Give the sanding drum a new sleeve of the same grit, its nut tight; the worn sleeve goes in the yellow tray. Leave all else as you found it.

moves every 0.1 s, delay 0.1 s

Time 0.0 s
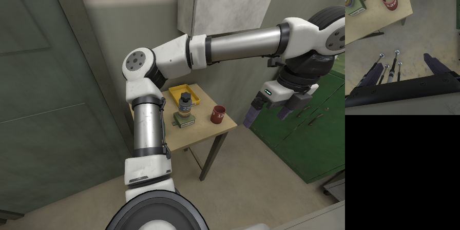C545 R572573318500600499596500527110e487540331

hold
R492500504502500500500
R480500510504500501500
R468500517506500502500
R460501521508500502500
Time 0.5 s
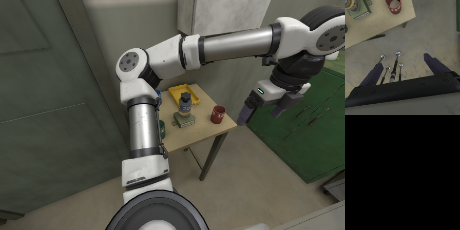C545 R565573322499600504596500527110e480540329

R455501523509500502500
R454500523509500503500e457502485
R454500524509500503500e456492476
R455500524509500503500e456493474
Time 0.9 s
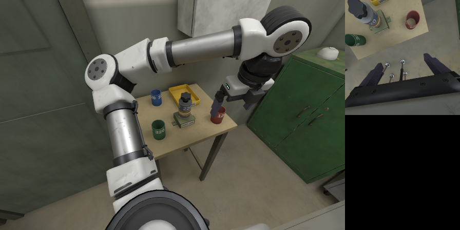C545 R545574331495598517596500526110e461540322

R454500523509500503500
R455500523509500503500e462506476
R460500521508500502500e466498471
R468499516506500502500e473495474
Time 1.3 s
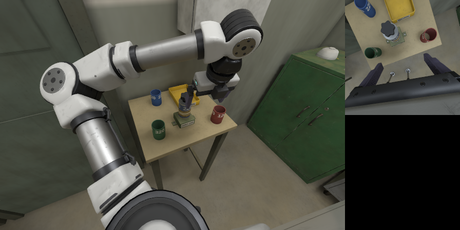C545 R527573341492595530596500526110e445541311

R480499510504500502500e484497484
R492500504502500501500
hold
hold
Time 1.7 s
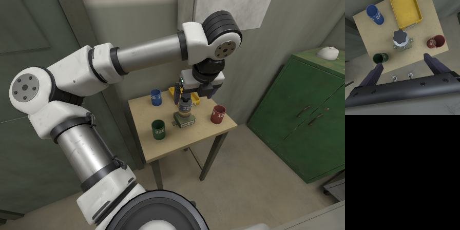C545 R521573343491594533597500526110e441540306

hold
R500500501499501500466
R499502506497503500500
R498503511494506500500
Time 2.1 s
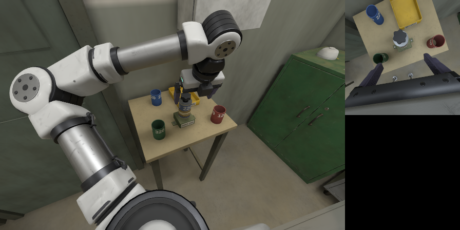C545 R521574344492595532597500524110e441541307

R497505516491509500500
R496506519489511501500e503505506
R496506521488512500500e504498503
R496505521489512499500e504502505
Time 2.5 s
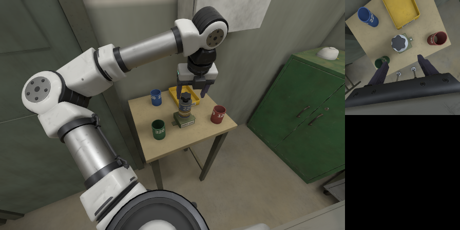C545 R520576352495598518600503509076e442543309

R495506521489512499500e506508509
R496506520489512499500e507505509
R497504516491510499500e506499505
R498502512494507499500e505497503
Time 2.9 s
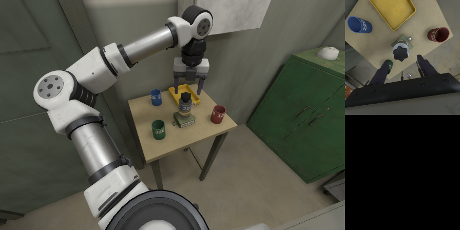C545 R518578360499600503600501492076e445545313

R499501506e503498501
Re500500500
R499500500500500500500
hold
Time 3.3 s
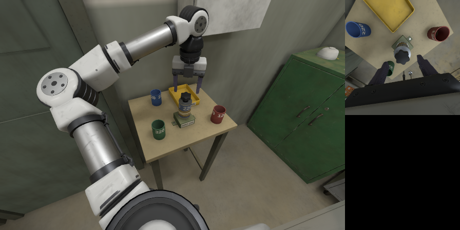C545 R518578361500600500599500488076e446545313

hold
hold
R500511500500500500482
R500522501
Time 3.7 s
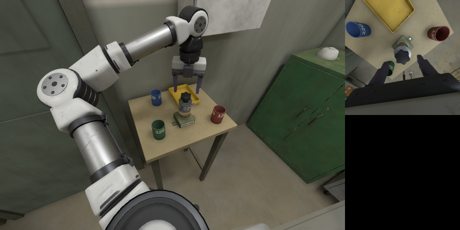C545 R518580362500600500599500488076e445546314

R499527501
R500524501
R500515500
hold
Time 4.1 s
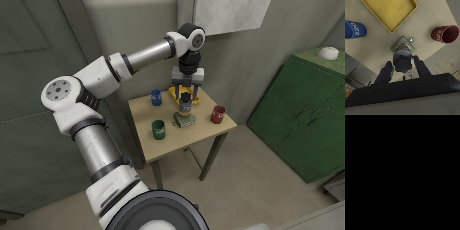C545 R517590362500600500599500488058e444550314

hold
R500499500501500500460
R500500500500500500460
R500500500500500500460
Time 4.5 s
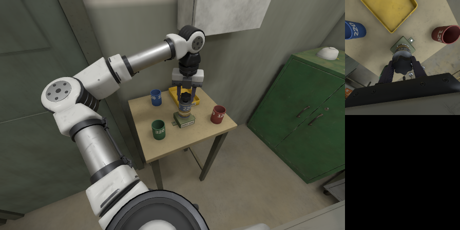C545 R518590362500600500599500489042e443550314

R500500500500500500490
R500500500500500500490
R500500500500500500490
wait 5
R499500500500481500500
R499499500500462500500
R499499500500451499500e501481492
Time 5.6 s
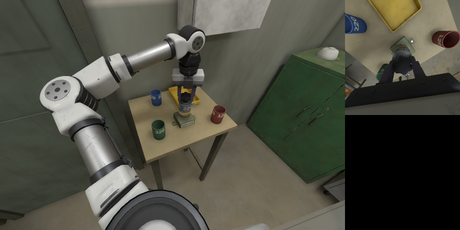C545 R517590362500600500599500515042e443548313

R500499500500446499500
R500499500500444499500
R500499500501443499500e500494497
R500499500501443499500
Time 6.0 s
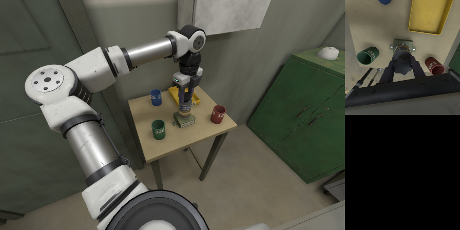C545 R517589362499600500558501582042e444541310

R500498500501444499500e498500499
R500498500501444499500e498501499
R500498501502444499500e497503499
R500498501502443499500e498500498
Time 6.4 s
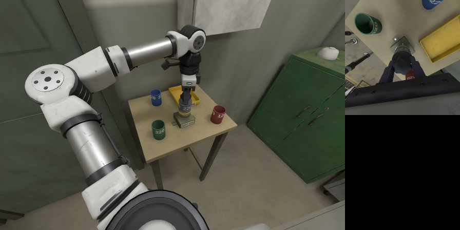C545 R518589362499600499480501598042e445541311

R500498501502443499500e498502499
R500497500502443499500e498500498
R499497500502444499500e499496497
R499497500502444500500e499498498
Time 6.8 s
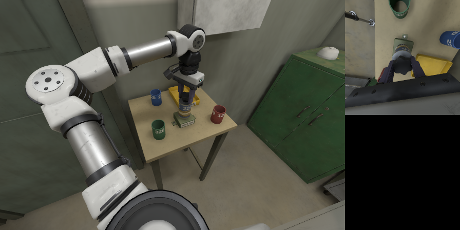C545 R518589361500600499414501551042e444541310

R499497500502443500500e499498498
R500497500501443500500e500500500
R500497500501443500500e500497499
R499496500501444500500e500500500
